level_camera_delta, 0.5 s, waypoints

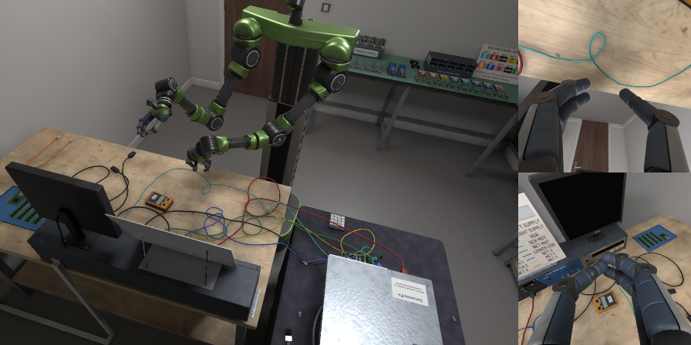R -422 813 1008, -56 50 -66, -76 0 65, 0, tips 0 -4 145, 12 5 146, -12 4 146. L -211 1077 1094, 3 95 31, -100 0 9, 41, tips 0 30 145, 12 -29 146, -12 -28 147. Base. Camera 2107, 6 70 71, 100 -8 0

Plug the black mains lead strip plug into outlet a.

R503499500500500500500t500501499i500500499m500498499 L502499500500500500501i500500500m500500500 B498438478
